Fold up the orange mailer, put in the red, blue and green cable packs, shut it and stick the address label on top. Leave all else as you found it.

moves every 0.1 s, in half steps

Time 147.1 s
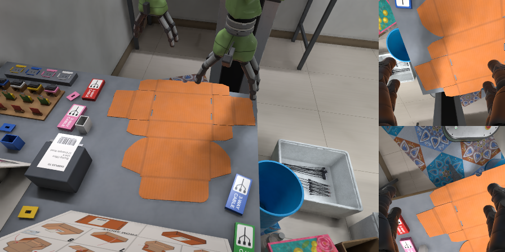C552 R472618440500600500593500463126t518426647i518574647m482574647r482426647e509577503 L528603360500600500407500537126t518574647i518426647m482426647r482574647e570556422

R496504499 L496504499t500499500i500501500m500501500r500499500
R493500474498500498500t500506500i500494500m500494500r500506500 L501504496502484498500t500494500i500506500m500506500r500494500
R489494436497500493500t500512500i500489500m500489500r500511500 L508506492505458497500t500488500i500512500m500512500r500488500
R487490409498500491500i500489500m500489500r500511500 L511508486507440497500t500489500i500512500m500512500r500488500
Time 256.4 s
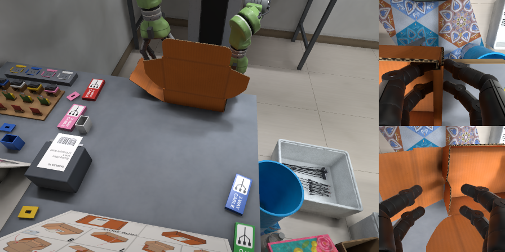C552 R478629419514599490597485482054t519465647i518535647m482535647r482465647e478590498 L542654415497600501598503481006t519508644i518486645m482487644r482508644e569607486

hold
L501502504
hold
L501502504r499493497
hold
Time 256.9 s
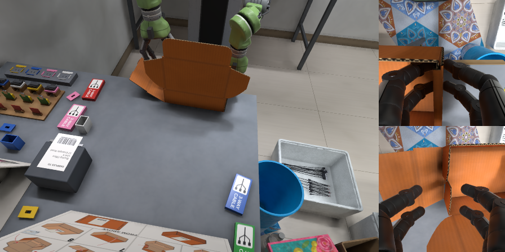C552 R478629419514599490597485482054t519465647i518535647m482535647r482465647e478590498 L542654415497600501598503481006t519508644i518486645m482487644r482508644e569607486

hold
Lt500497499i500504499m500503499r500495498
Lt500499500i500501500m500501500r500498500
Lt500501500i500499500m500499500r500501500
Lt500501500i500499500m500499500r500501500
Lt500502500i500498500m500498500r500502500
Lt500503500i500497500m500497500r500503500
Lt500509500i500492500m500492500r500509500
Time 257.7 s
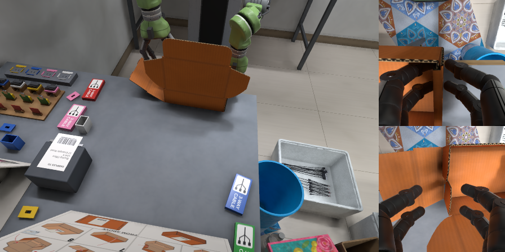C552 R478629419514599490597485482054t519465647i518535647m482535647r482465647e478590498 L542654415497600501598503481012t519512645i518483645m482484644r482511645e569607486

Lt500512501i500489501m500489501r500512501
Lt500511501i500492501m500491501r500511501
Lt500507501i500497501m500496501r500508501
L498492498i500500501m500500501
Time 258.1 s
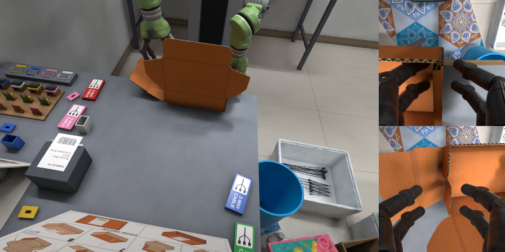C552 R478629419514599490597485482054t519465647i518535647m482535647r482465647e478590498 L542654415497600501598503481033t519524646i518475646m482475645r482523646e569607486

Re498508498 L494462489499500496500
L491432477498500489500t500498501i500502501m500501501r500498501e480468469
R496502501 L488420473498498489500t500497501i500504500m500504501r500497501
R483502502500500498500 L481428475498498491500t500496499i500507498m500506499r500494499
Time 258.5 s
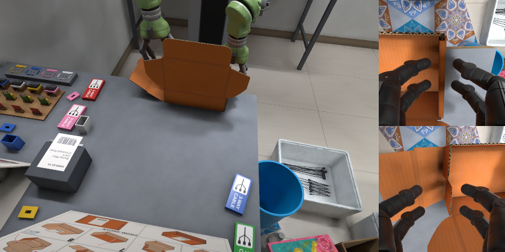C552 R478629419514599491597485482054t519465647i518535647m482535647r482465647e478591498 L540640410502600499598498482029t519522647i518477647m482477647r482522647e566602480

R445504508504500493500 L465456484500500502500t500485494i500523491m500523492r500478492e482464471
R407506514506498489500 L448488495503500513500t500496500i500504500m500504500r500496500e484484480
R386508516505498485500 L441510499504500517500t500499502i500501502m500501502r500499502
R386514518504498482500 L443522500502500517500t500504503i500493504m500493504r500507504
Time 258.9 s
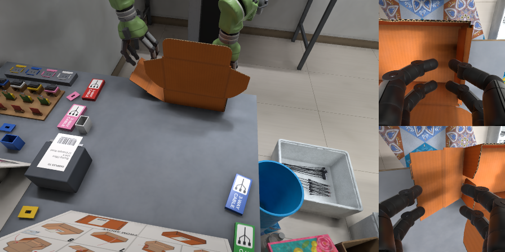C552 R459630421523597494596476483054t519465647i518535647m482535647r482465647e471589495 L529638409495600501598505482015t519517646i518486646m482485646r482515646e562598476

R385520520499500475500 L454542502502500517500t500494498i500510497m500510497r500490497
R395530522497500469500 L466562507502500517500t500498500i500500501m500501500r500500501
R416552518494500470500 L480578506501500515500t500493498i500509497m500510497r500490497
R446570513493500476500 L491578504500500510500t500502502i500495502m500495502r500505502
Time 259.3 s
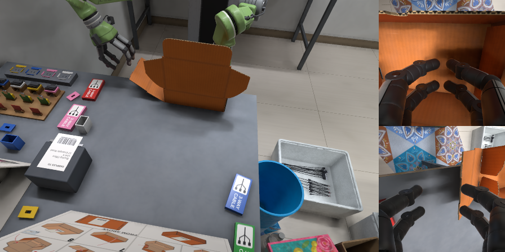C552 R439638425544590493588456484054t519465647i518535647m482535647r482465647e457588492 L522651409485599503597515482005t519512645i518491645m482490645r482509645e562604476

R478566505495502485500 L499560504t500502501
R504552501497502493500 L503536503499498504500i500494502
R515546499499500496500 L504528501
R515542499499500496500 L504524501
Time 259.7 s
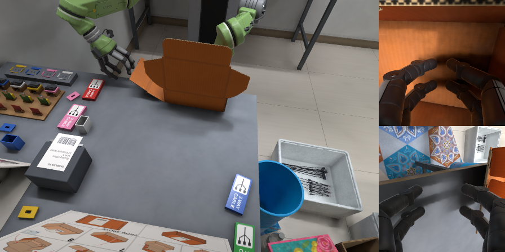C552 R439648425550586491585450484054t519465647i518535647m482535647r482465647e454593492 L522657409483598503597517482012t519513646i518486646m482485646r482513646e563608477

R508524500 L502522502
R502510498 Lt499503502r500503501
Lt499504502r500504501
Lt499505503r500505502
hold
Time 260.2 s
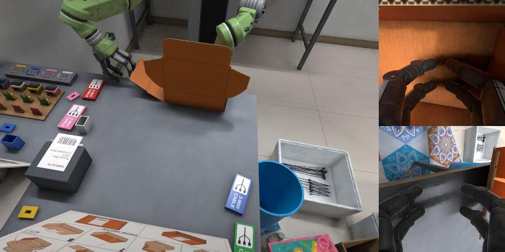C552 R440651425550586491584449484054t519465647i518535647m482535647r482465647e454594492 L523658409483599503597517483011t519512645i518485646m482485646r482512645e563608477

Lt499506503r500506502
R500502498 Lt499506503r500506502
R501504496 Lt499507503r500506502
Lt499507504r500507503
hold
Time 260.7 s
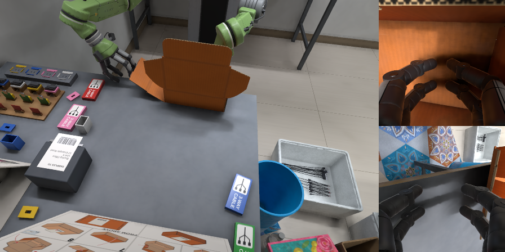C552 R440651425550586491584449484054t519465647i518535647m482535647r482465647e454595492 L522657409483599503597517482012t519513645i518485646m482485646r482513646e563608477

hold
R500498498 Lt498507503r500507502
R511484496500500498500 Lt498507503r500507502
R522470495498500498500
